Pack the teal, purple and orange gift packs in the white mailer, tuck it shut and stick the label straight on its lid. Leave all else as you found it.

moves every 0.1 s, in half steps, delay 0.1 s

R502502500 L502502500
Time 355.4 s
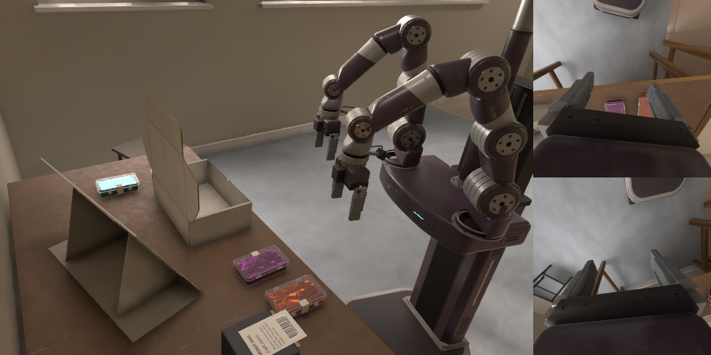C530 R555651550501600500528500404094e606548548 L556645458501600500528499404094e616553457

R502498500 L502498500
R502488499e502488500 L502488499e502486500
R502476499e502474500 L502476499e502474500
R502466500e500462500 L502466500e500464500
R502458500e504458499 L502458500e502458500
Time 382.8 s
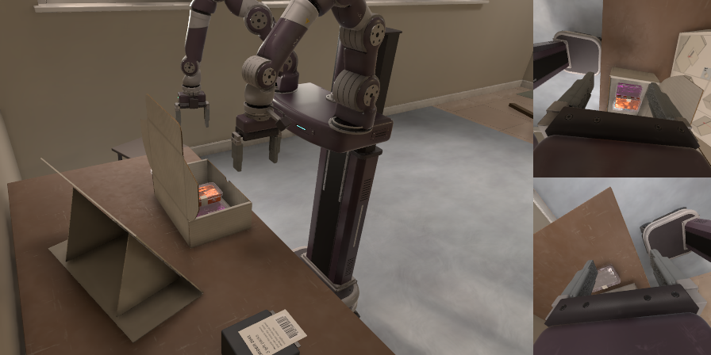C530 R435650590501600500594499533094e459527593 L497620464500600500415500448094e538516497

hold
hold
R491482472498496503460 L475502479499500506460
R480458443495492504460 L447500459498500512460
R471442417493490505461 L426502440498500515460
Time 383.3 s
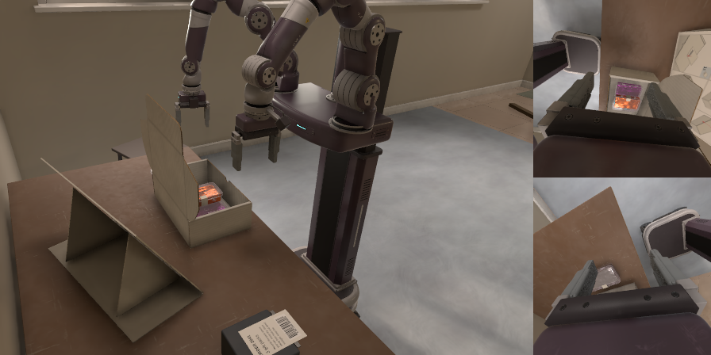C530 R434649589499600499594501534089e460526591 L495619463499600500415499448094e537517496

R467432403492488507500 L411502429496500519486
R463428399491488508500 L406502426495500520500
R461428398489488508500 L412500432495498520500
R458432399487486507500 L434500449497498517500
R449434398488484509500 L453500465498500512500
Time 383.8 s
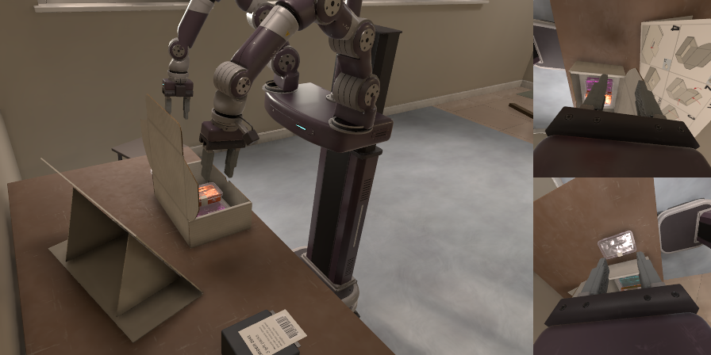C530 R424631564493600493590509543050e469519582 L472620446484599498416485447050e527526485

R436450406488486509500 L476500482498500508500
R425468417489488508500
R433484439493492505500
R450496463495494504500
R475500484
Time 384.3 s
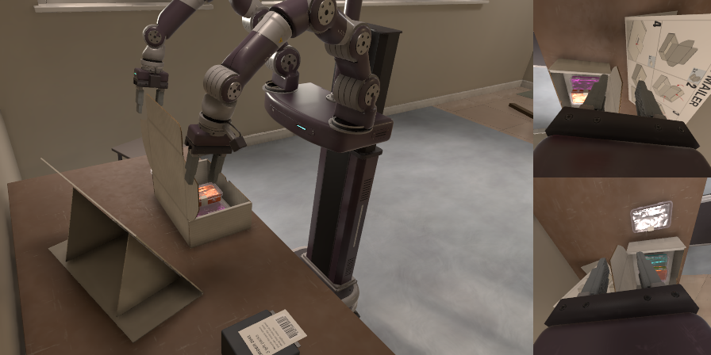C530 R407619541489598484583518552050e466524575 L466620441478598497418480447050e524529482

R494500494496500503500
hold
hold
hold
hold
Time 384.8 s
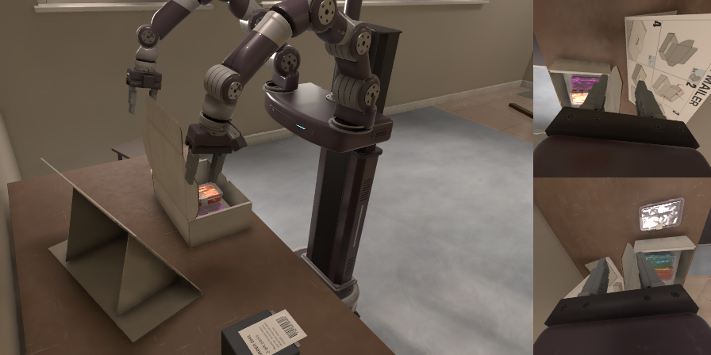C530 R404619538487597482583521553050e464525574 L466619441478597497418480447050e524529482

R501502503
R501502503
R501502503 L501500503
hold
hold
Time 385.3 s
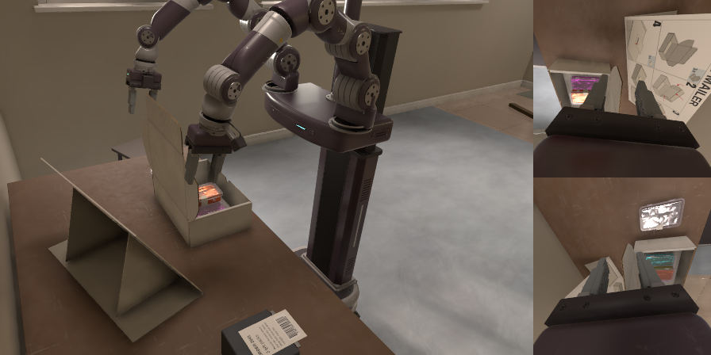C530 R403619538487597482583521553050e464526574 L466619441478597497418480447050e524529482

hold
R507512495504500493500 L499512511503500495500
R512526486510500487500 L493526521507500488500
R514540478511500485500 L485540526509500484500
R516544475508500486500 L484544525511500485500
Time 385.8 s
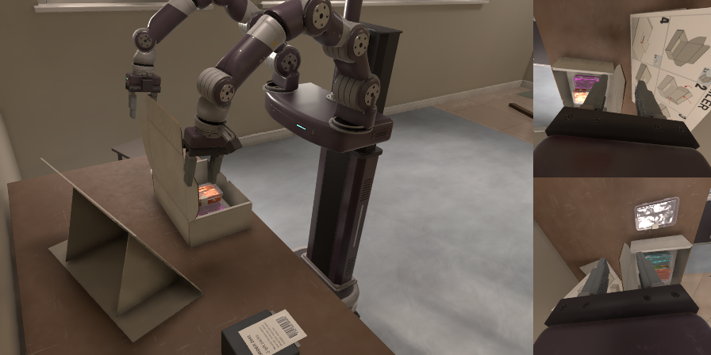C530 R405623536494599486584513553050e462528572 L464623444484599500417486446050e521531482

R515536481506500490500 L488534521508500491500
R513522489503500495460 L496522516503500495460
R509508496501500498460 L501510510501500498460
R504502500500500500462 L503502504500500500460
L502502501500500500486
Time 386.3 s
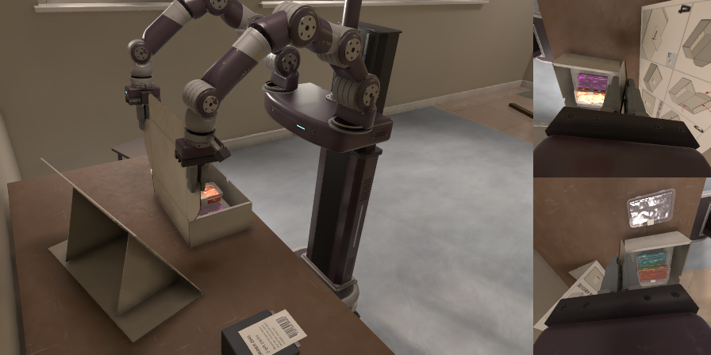C530 R407629533500600490584505554007e459534566 L462629448491599504416495446007e515537481

hold
hold
R512502507498522499500 L511502509502478501500
R524504511497548498500 L521502516503452502500
R534504512494564499500 L526504526503436504500
R542504510494574499500 L527504534503428504500
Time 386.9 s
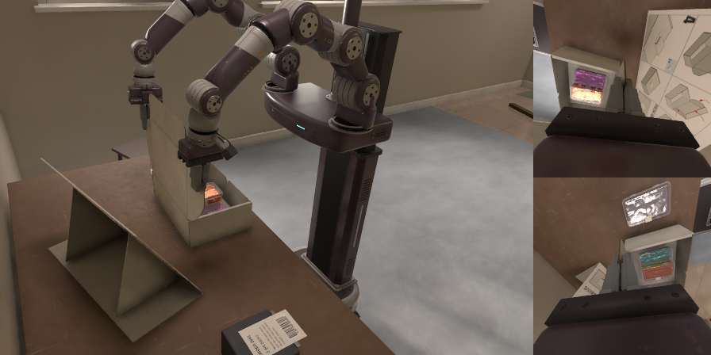C530 R409630533499599490590505543006e460532567 L463629448490599504423495436006e517535482

R544506504495580497500 L524504539504422505500
R545506498493580496500 L518504542505420503500
R543506492494578499500 L512506544504422505500
R541506489494574499500 L508506543503426504500
R538506485492570498500 L504506541504432505500
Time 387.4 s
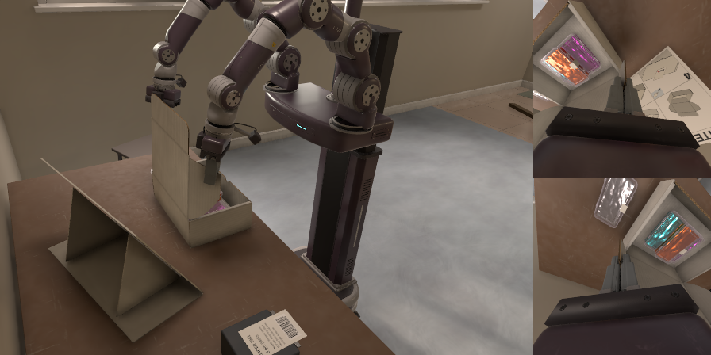C530 R420630535491599488596506473006e469525568 L469630458485599497484495401006e522528490

R535508483489564499500 L499506538505438507500
R532510484487556499500 L499510538507444513500
R530512487481548501500 L503512536507452516500
R533518494477538508500 L511518534503464523500
R537528503472528517500 L520528534498474531500
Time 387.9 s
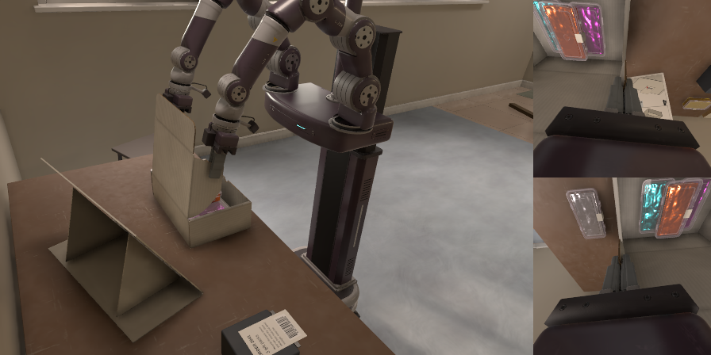C530 R430632530481597485561500420006e475522566 L469632469478597489547500412007e524525496

R541542514467514525500 L528540532492484539500
R542552519465506533500 L536552530484494544500
R541560516463504537500 L531560534481496549500
R533564519464500539500 L530564528483502550500
R525560516472498537500 L526560519483502543500
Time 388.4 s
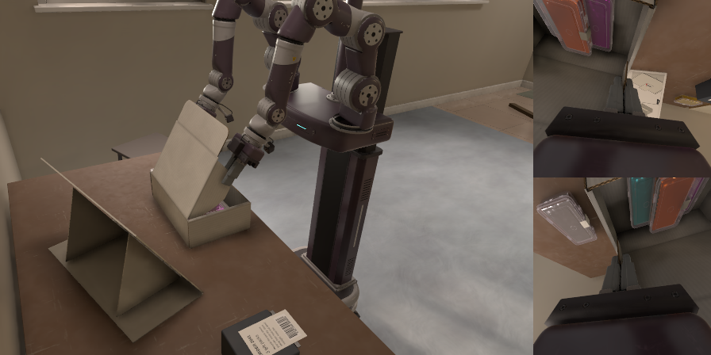C530 R439641533456582464552490415006e474529562 L475641475449582474555508417007e526531500

R518550513477498533500 L523552513483502534500
R511532509486498520500 L516534509491504520500
L509514505501504507500
hold
hold
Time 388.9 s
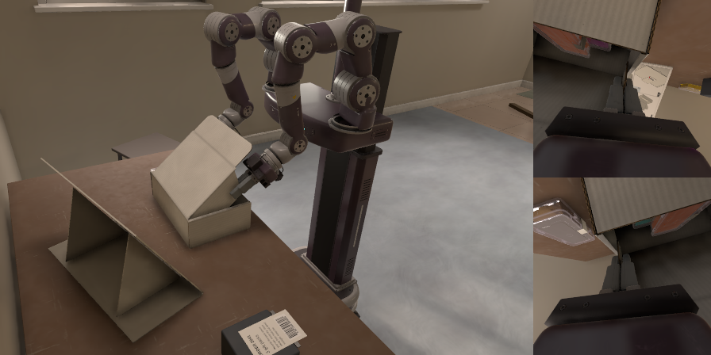C530 R444652536435558450556491418006e467554552 L480652479427557461552509415007e518551500

L502502501500500500500
R497502501
hold
hold
L502502501500500500500
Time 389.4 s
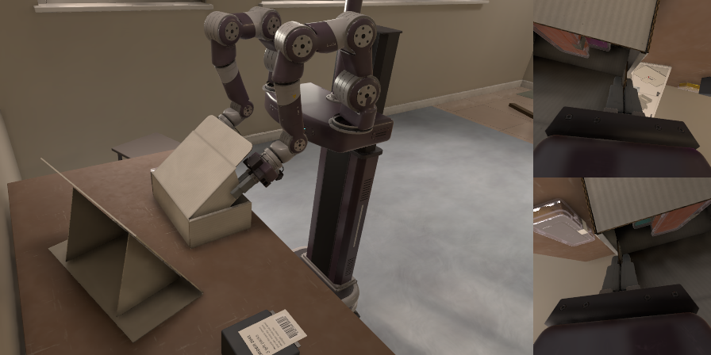C530 R444652536436558450556491418006e467553552 L480652479428557460553507415007e518551501

hold
hold
hold
L500502500502500501519
hold
hold
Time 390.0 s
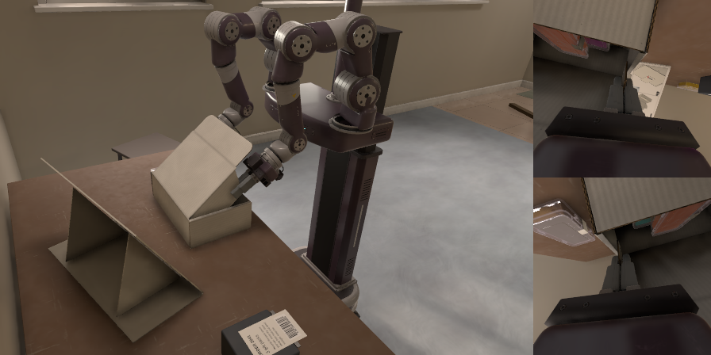C530 R444652536436558450556490418006e467553552 L481652479429558459553506416012e518551501

L501500503
hold
L509498508509514508500
L524492514520530514500
L537486516521538516500
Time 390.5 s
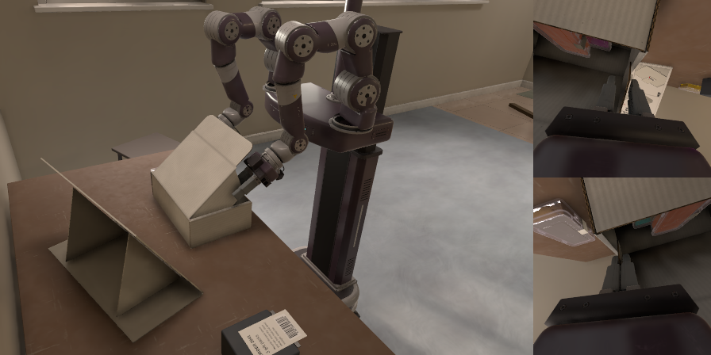C530 R444652536436558450556490418006e467553552 L481652479426557464549510414026e519550498

L546478512511548522500
L549472502499558527500
L546470484476562530500
L538470469455560535524
L528468470446556534500
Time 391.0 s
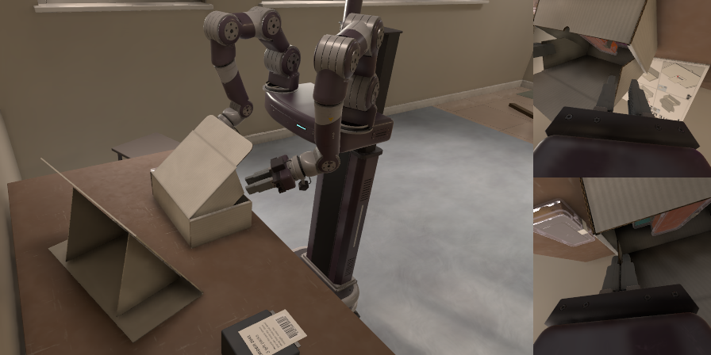C530 R444652536436558450556490418006e466553553 L491646481410544501509521403026e543553472

L521466482446556534500
L514458496446556534500
L508450509446554534500
L503444520444554535500
L500442525445554536500
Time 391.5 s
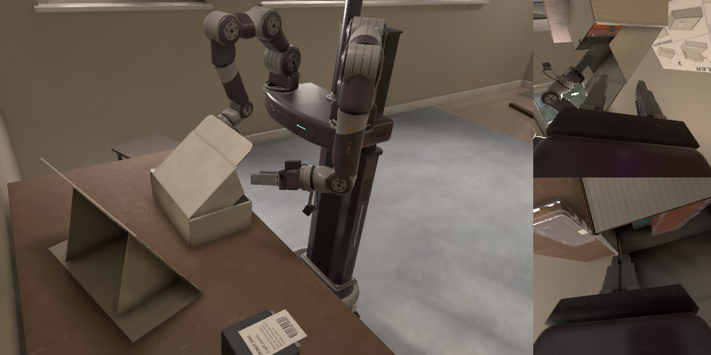C530 R444652536436558450556490418006e466553552 L497635476409523534460468414050e553554466

L496450528449552533500
L491462529454548529500
L475480536473530519500
L460496542492510507500
L459506541
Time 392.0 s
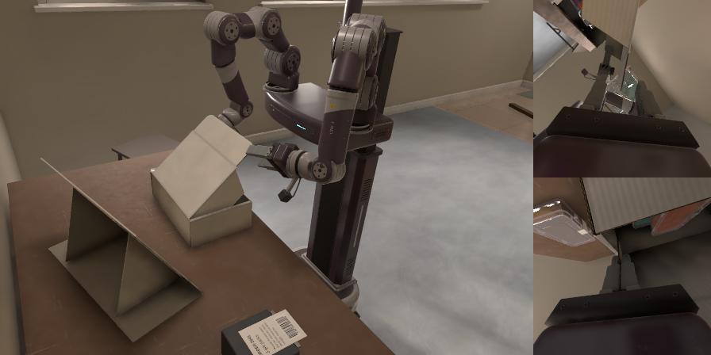C530 R444652536436558450556490418006e466553552 L494622484426522564446423464050e547547471

L467510534500500500460
L482508520500498500460
L494504506500498500460
L502500501500500500483
hold
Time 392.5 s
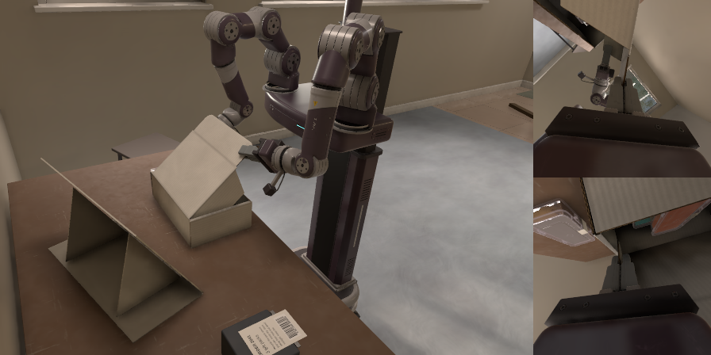C530 R444652536436558450556490418006e467553552 L487624491427522564446423465007e541547474

hold
hold
hold
R502502501497500501520
hold
L502502501
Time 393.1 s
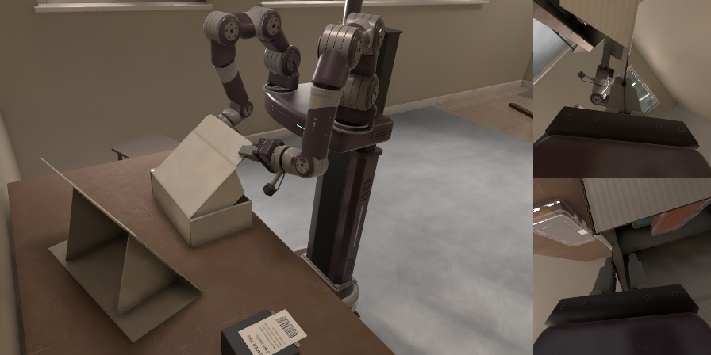C530 R444652536436558450556490418026e466553552 L487623491427522564446423465005e541547474

hold
R510496510493488496500
R527486525483468490500
R531476547476458482500
R516466569476460473500
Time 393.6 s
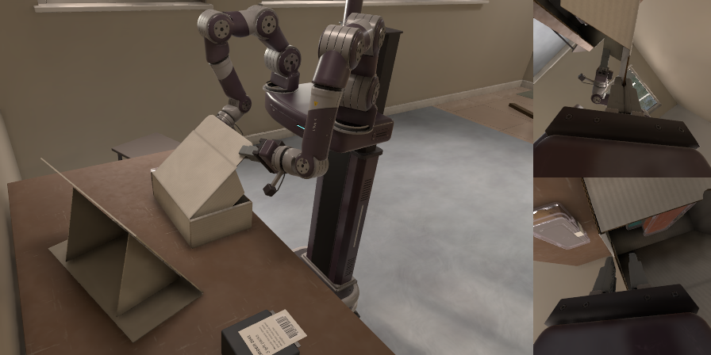C530 R448650539448557436566480428026e460554562 L487623490427522565446423465005e541547474

R490454570487466465474
R459440557505476459500
R443438516518486455500
R440440464523490455500
R451462420523492455500 L504508500494500510500
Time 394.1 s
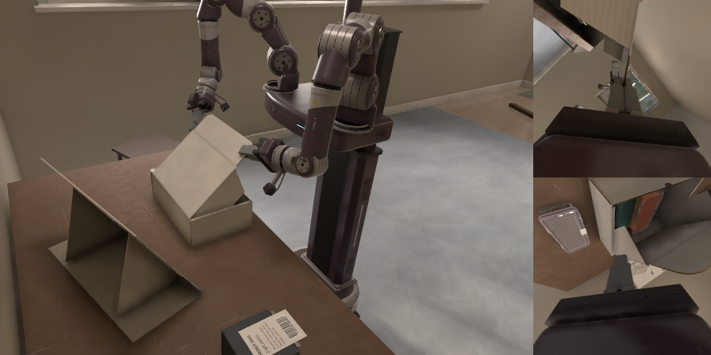C530 R440636549485567428567453443000e458531594 L487623491427522564446423465005e541547474

R468496395522492457500 L510518503483500527500
R479520383518492460500 L512528507473500544500
R485528379515494460500 L514536508462498559500
R492528383515494460500 L512542507455498569500
R501526393513494464500 L509544505451498571500
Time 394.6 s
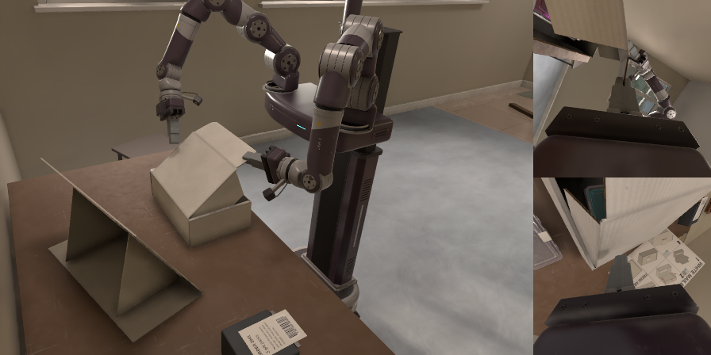C530 R432637520520579442551441437000e457533573 L489629492421508561479403486002e543556471

R511526412510496474500 L503544502452498574500
R525526436505498487500 L497544501452498574500
R537526450 L492542498452496574500
R544526458 L490540494454496573500
R543524464 L486534492461496565500
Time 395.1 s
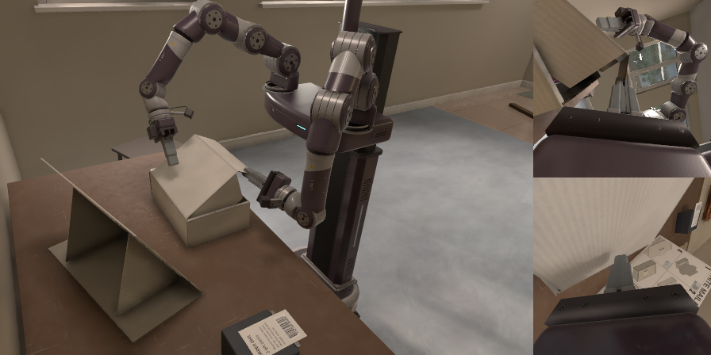C530 R437644500534579449544439434000e455546557 L489641492425483564544415529002e541582468

R538522469 L486526492468498553500
R529516477 L490516497481498533500
L499506502496498511500
R503502502 L506494506511498488500
R503500504 L513486510528498463500
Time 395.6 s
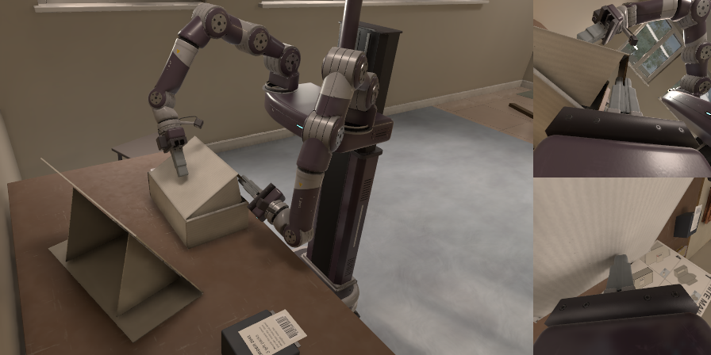C530 R445648494534579449543439434000e458548551 L487645490432474568567441544002e537596469

L518478513536500449500
L518474513539500446500
L513480510531502458528
L508490507
L503498502504502497500
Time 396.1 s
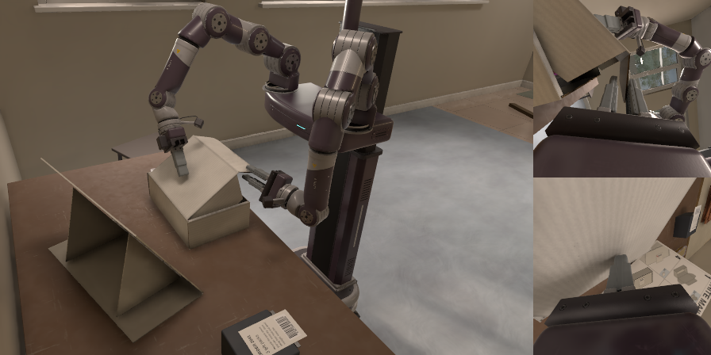C530 R445648494534579449543439434000e458548551 L490640493422487561534409523019e542581469

hold
hold
hold
R499502502 L529506482
L555510464496502500540
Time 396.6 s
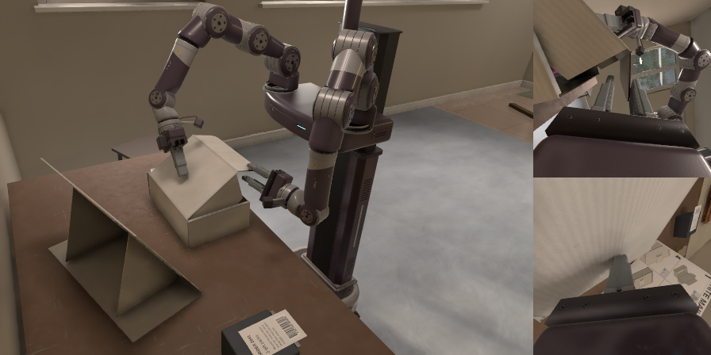C530 R445648494534579449543439434000e458548551 L490640493422486561533408521030e542581468

R500502500500498500500 L560510474475512504540
L556506499451524509540
R500504500500498500500 L547502519436530512524
Re498504499 L540500531428534514500e502418522
R499504502e500502500 L538500535423536514500e496404528
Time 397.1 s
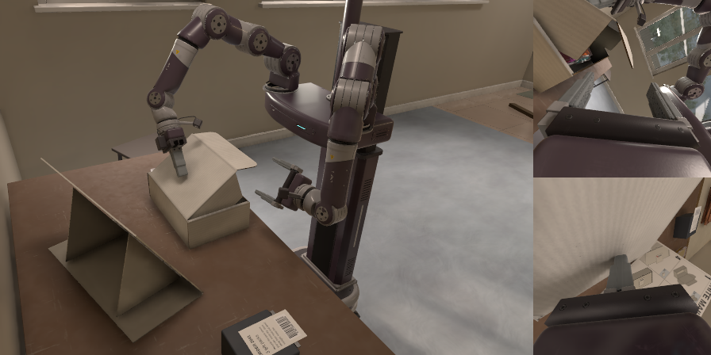C530 R444648494535579449544439434000e458549551 L504641489431503573542420543094e550575467

R499504502500498500500e502500501 L539500533421538513500e497398542
R499504502e500504500 L537500528423538514500e500400553
R497502501e500504500 L535502527423538514500e504400562
R499502502499498502500e498500499 L531502527423538514500
R499502502 L520502530429536513500
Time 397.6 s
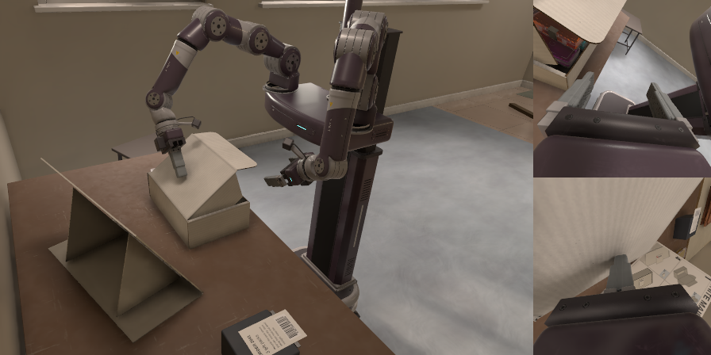C530 R444648493536579450545439435000e458550551 L515641498454555570571475566094e551549478

L496500553449524508500
L469498579472514505500
L448498592
L437500595
L433500595
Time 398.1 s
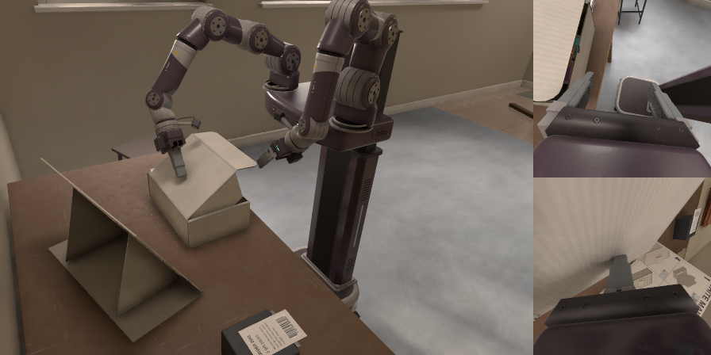C530 R444648493535579450546439436000e457550551 L510641513461574556582500557094e548534498

L437500588
L446500564
L455502539
L460510514
L465520501
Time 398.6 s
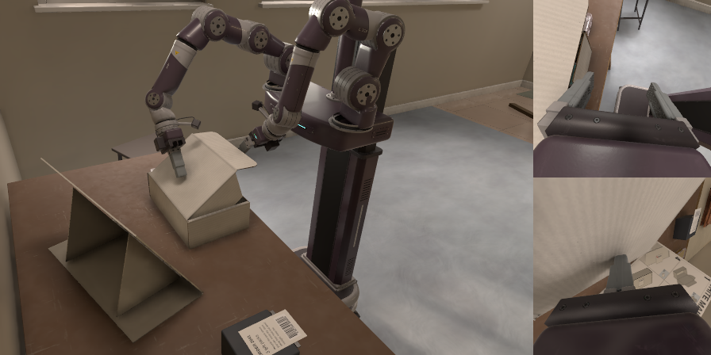C530 R443649493535579450546439436000e458550551 L492642532462574556582499557094e539535508

R503502502 L473530494
R503504502 L478540490
R505506503e502502501 L478542486e442526477
R507508504e500502500 L475538484e448524478
L471536479e474528485
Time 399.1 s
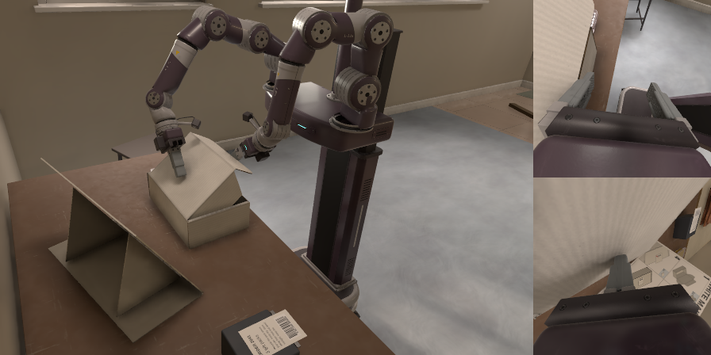C530 R443648493535579449546439436000e458550551 L486651530461573556582499557093e529542504

R507510504501500498500e500504500 L469530478e490532490
R509512505e497502501 L471524479e493528492
Re497502496 L472518480
R509512505 L482512487
R509512505 L492502493
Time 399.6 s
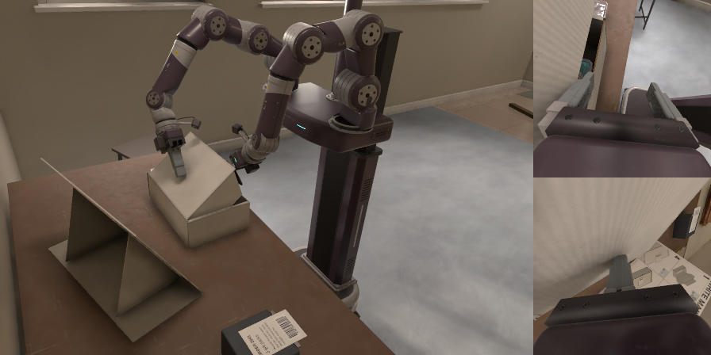C530 R443648493535579449545438436000e458550551 L479658525461573557582499557094e523551501

hold
hold
hold
R509514505 L498496499
R512518507
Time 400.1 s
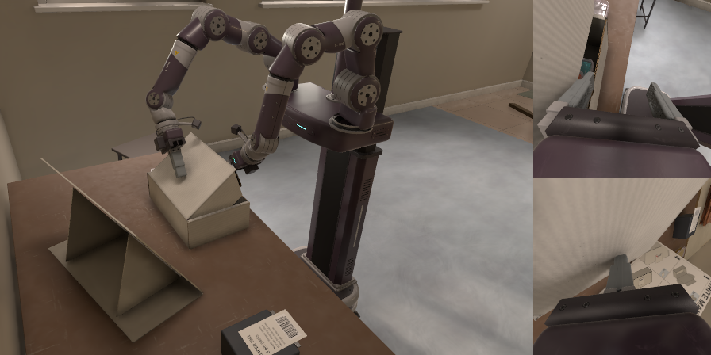C530 R443649493535579449545438436000e458550551 L479658525461573556582499557094e523551501

R514524508
R514526508
R514528508
R512526507
R510528506
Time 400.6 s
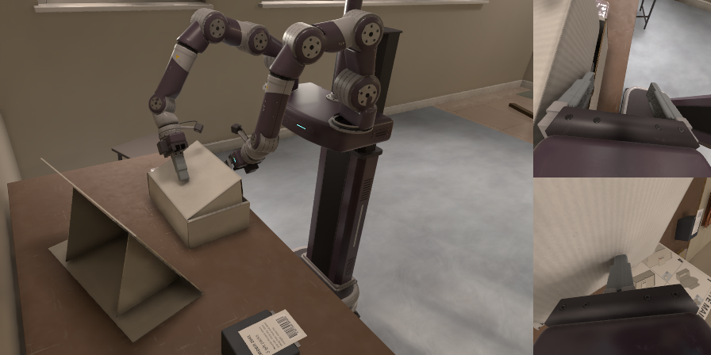C530 R445652495535579449545438436000e457552551 L479658525461573556582499558094e523551501

R509526505
R507522504
hold
R505518503
hold
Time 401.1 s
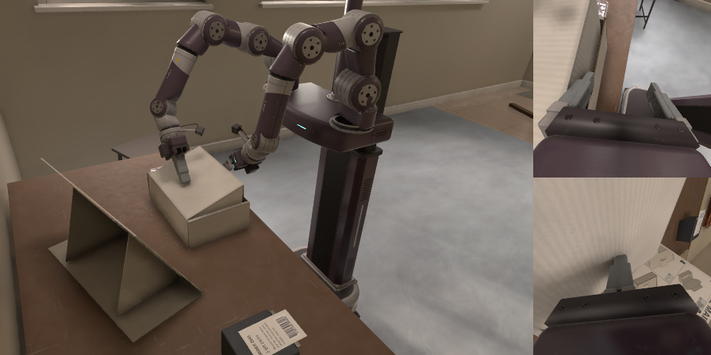C530 R446655495535578449545438436000e457554551 L479658525462573556582499557093e523551501

hold
hold
R506518501 L520498493503500495500
R506520501 L545498489508500486500
R506522501 L550500489511500485500
R504520500 L544500495509500489500
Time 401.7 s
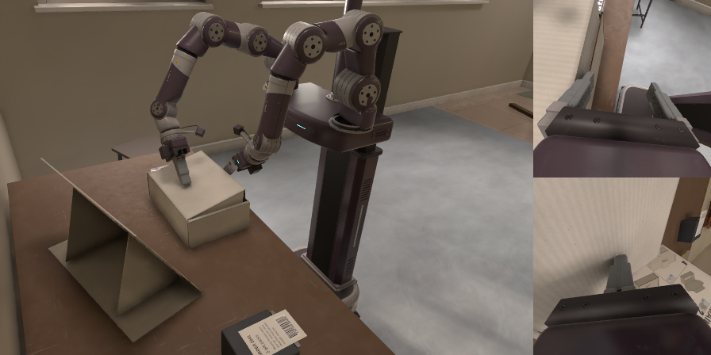C530 R446657495536579450545438436000e456555550 L484658524465573558582493557094e524550499

R504524500 L528502500504500493500
R503526499 L511502501
R500526500
R500524500
R501524498
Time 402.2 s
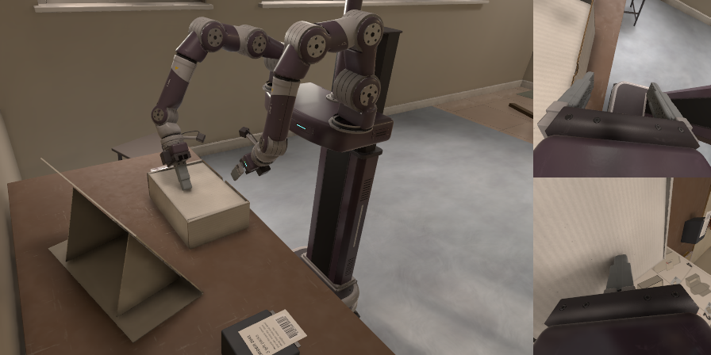C530 R446661496536579449545438436000e455558549 L490657524469573561581486557094e524550496

hold
hold
R501522498
hold
L497504496
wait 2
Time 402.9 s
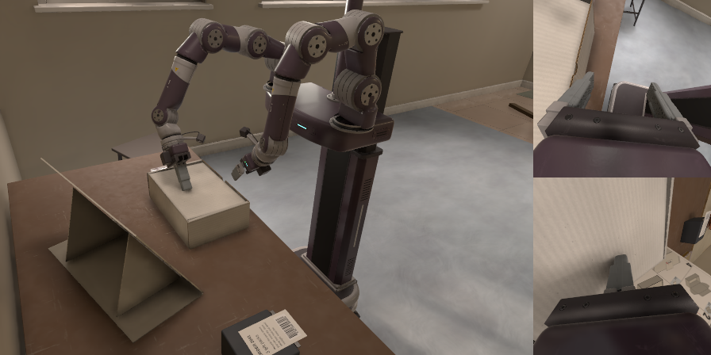C530 R446661496536578449545438436000e455559549 L490657524469573561581486557094e524550496

hold
R498490503 L506496464508482498460
R490460513 L517488429517462494460
R466446540 L527482403523446492460
R444448572 L535478389524436490475
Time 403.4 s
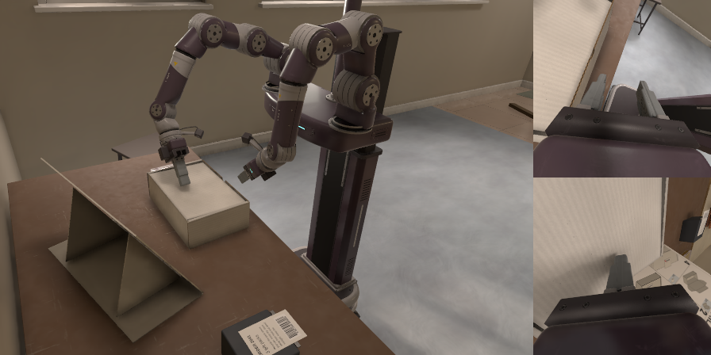C530 R444656497536579450545438436000e456555551 L492656513460568561568479570054e528550490

R433458586 L536478383526432490500
R433466582 L533482381527432488500
R446476564 L531486375528434491500
R465486542 L531492375529436493500
R483492522 L533498372529438498500
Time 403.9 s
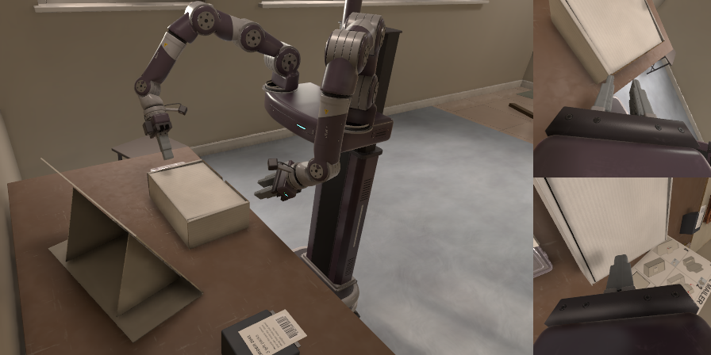C530 R429646516535578449545438436000e449549565 L500650484434560545520456588030e545549472

L533504372531440502500
L531508371532440504500
L530512370531440506500
L530514370529440505500
L531516371531438506500
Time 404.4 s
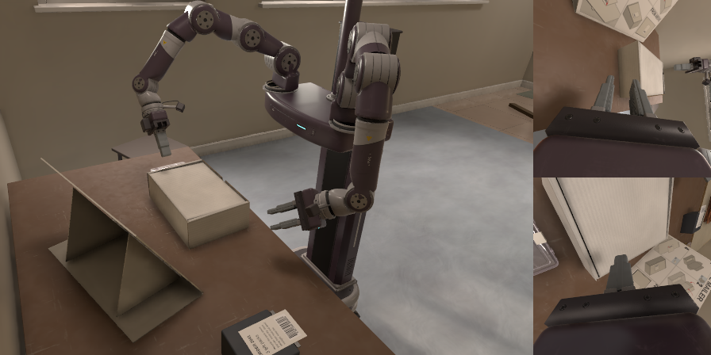C530 R427645518535579450545438436000e449549567 L509651445413548515472429565030e560557459

L533518372530438512500
R501502503 L535522368530438519500
L534526370530438524500
L534530370531436527500
L536532375531438527500
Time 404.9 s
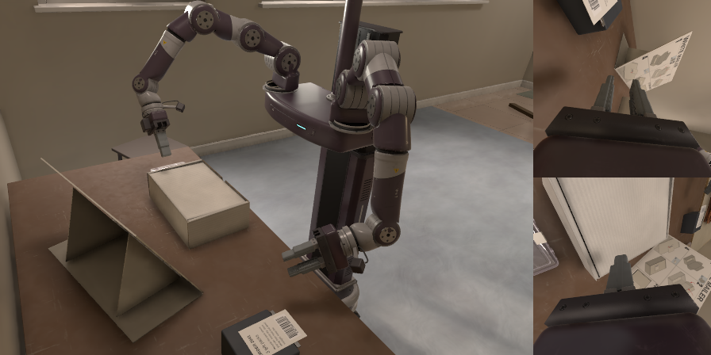C530 R427645518535579450545438436000e449549567 L517656414408536482460411524030e569572450

L535532384529440526500
L530526409520452521500
L521518438514466515500
L510508469508480507500
L505502491
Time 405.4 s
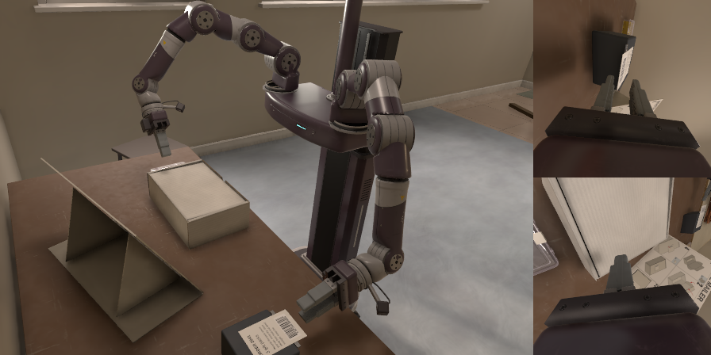C530 R427645518535579450545438436000e449549567 L525664386418526449478403486030e571587447

hold
hold
hold
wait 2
L502500505
hold
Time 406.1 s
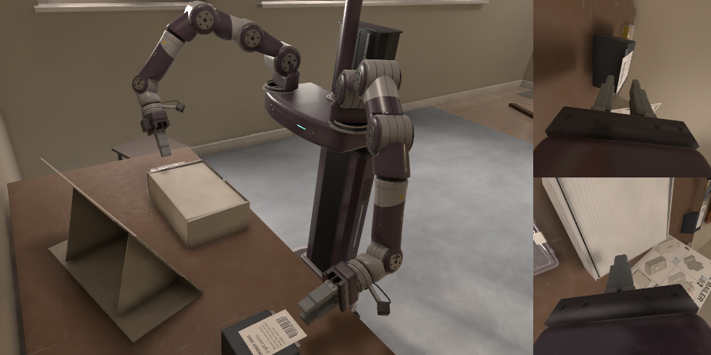C530 R427645518536579450545438436000e449549567 L525663386419526447478403486030e570587447

L501500503
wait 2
L495508497500502500500
L490516490
L481514485500502500500
L473506483
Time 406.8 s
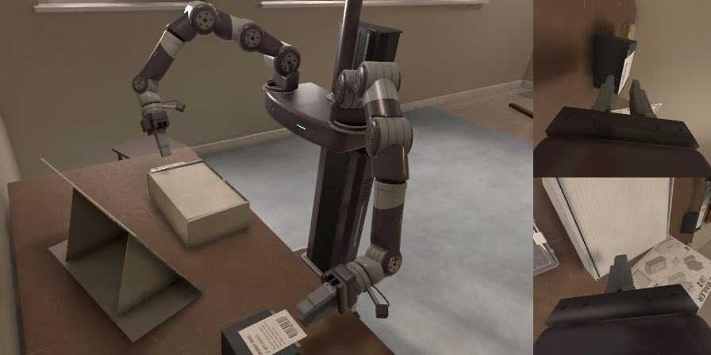C530 R427645518536579450545438436000e449549567 L524665384419526448478403486030e570589446

L476500486
L483498493500500500470
L492500498
hold
hold
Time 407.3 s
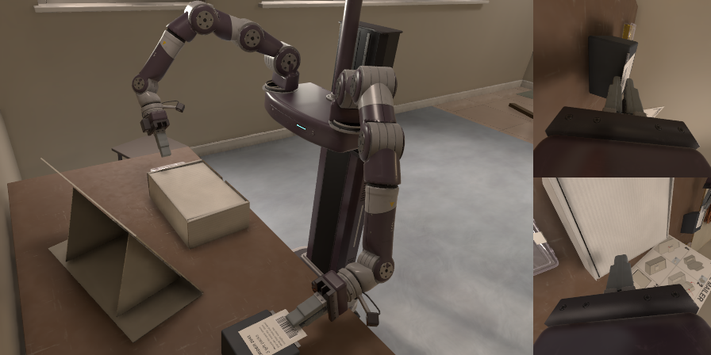C530 R427645518536579450545438436000e449549567 L519665381418526448479403486002e566591445

hold
hold
hold
L503494504
L504476505
